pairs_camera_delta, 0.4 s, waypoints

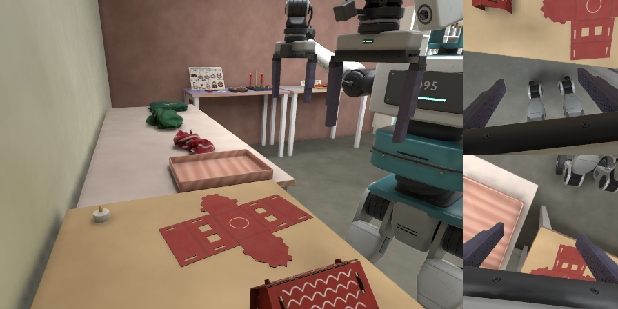R 191 -189 914, -1 94 33, 57 28 -77, 128. L 248 -52 537, -1 94 33, -57 -28 77, 128. Base. Camera 394, 1 -94 -33

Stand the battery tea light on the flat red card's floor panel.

R: position x=+0 y=+0 z=+0 rotation rx=+0.1 ry=+0.0 rz=-0.1 | L: position x=+0 y=+0 z=+0 rotation rx=+0.1 ry=+0.0 rz=-0.1 | base forward=+111 left=-4 turn_left=-3.8
